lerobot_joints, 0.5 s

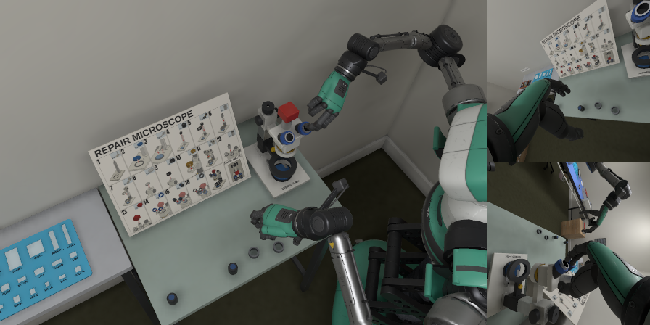R joints 114 73 -76 118 118 -60 -63, 488 -160 294, 57 12 -81, -15 99 4, 46, tips 15 16 125, 23 77 125, 6 77 125, -10 40 66, -21 39 59. L joints 112 63 -74 119 81 -82 41, 501 180 268, 1 1 -100, -97 26 -1, 83, tips 15 2 124, 24 -95 125, 6 -96 125, -10 -40 66, -21 -40 59. Torso joints 178. Base. Camera 479 617 1229, 13 -52 -84, -96 -27 2
{"right_j1.pos": 113.5, "right_j2.pos": 73.2, "right_j3.pos": -76.4, "right_j4.pos": 117.9, "right_j5.pos": 118.0, "right_j6.pos": -60.0, "right_j7.pos": -63.4, "right_grip.pos": 48, "right_thumb_x.pos": 15.3, "right_thumb_y.pos": 16.4, "right_thumb_z.pos": 124.5, "right_index_x.pos": 22.9, "right_index_y.pos": 77.2, "right_index_z.pos": 125.5, "right_middle_x.pos": 6.1, "right_middle_y.pos": 77.0, "right_middle_z.pos": 125.3, "right_ring_x.pos": -9.8, "right_ring_y.pos": 39.7, "right_ring_z.pos": 66.3, "right_little_x.pos": -21.1, "right_little_y.pos": 38.9, "right_little_z.pos": 59.5, "left_j1.pos": 112.3, "left_j2.pos": 63.3, "left_j3.pos": -73.9, "left_j4.pos": 119.2, "left_j5.pos": 81.2, "left_j6.pos": -82.2, "left_j7.pos": 41.5, "left_grip.pos": 86, "left_thumb_x.pos": 15.4, "left_thumb_y.pos": 2.3, "left_thumb_z.pos": 124.0, "left_index_x.pos": 23.6, "left_index_y.pos": -95.4, "left_index_z.pos": 125.4, "left_middle_x.pos": 6.2, "left_middle_y.pos": -95.8, "left_middle_z.pos": 125.2, "left_ring_x.pos": -9.9, "left_ring_y.pos": -40.5, "left_ring_z.pos": 66.3, "left_little_x.pos": -21.1, "left_little_y.pos": -39.5, "left_little_z.pos": 59.3, "t1.pos": 178.0, "forward.pos": 0.0, "left.pos": 0.0, "turn_left.pos": 0.0}

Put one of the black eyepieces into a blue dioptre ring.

{"right_j1.pos": 114.2, "right_j2.pos": 72.8, "right_j3.pos": -75.8, "right_j4.pos": 118.1, "right_j5.pos": 118.1, "right_j6.pos": -60.7, "right_j7.pos": -62.1, "right_grip.pos": 47, "right_thumb_x.pos": 15.3, "right_thumb_y.pos": 16.3, "right_thumb_z.pos": 124.5, "right_index_x.pos": 23.9, "right_index_y.pos": 77.2, "right_index_z.pos": 125.5, "right_middle_x.pos": 6.0, "right_middle_y.pos": 77.1, "right_middle_z.pos": 125.3, "right_ring_x.pos": -9.8, "right_ring_y.pos": 39.8, "right_ring_z.pos": 66.3, "right_little_x.pos": -20.9, "right_little_y.pos": 38.8, "right_little_z.pos": 59.5, "left_j1.pos": 111.5, "left_j2.pos": 63.4, "left_j3.pos": -74.3, "left_j4.pos": 118.2, "left_j5.pos": 80.1, "left_j6.pos": -81.5, "left_j7.pos": 41.4, "left_grip.pos": 75, "left_thumb_x.pos": 15.4, "left_thumb_y.pos": -8.6, "left_thumb_z.pos": 125.0, "left_index_x.pos": 23.6, "left_index_y.pos": -90.7, "left_index_z.pos": 125.9, "left_middle_x.pos": 6.2, "left_middle_y.pos": -91.0, "left_middle_z.pos": 125.2, "left_ring_x.pos": -10.0, "left_ring_y.pos": -40.3, "left_ring_z.pos": 65.8, "left_little_x.pos": -21.6, "left_little_y.pos": -39.6, "left_little_z.pos": 58.9, "t1.pos": 178.0, "forward.pos": 0.1, "left.pos": -0.1, "turn_left.pos": 0.0}
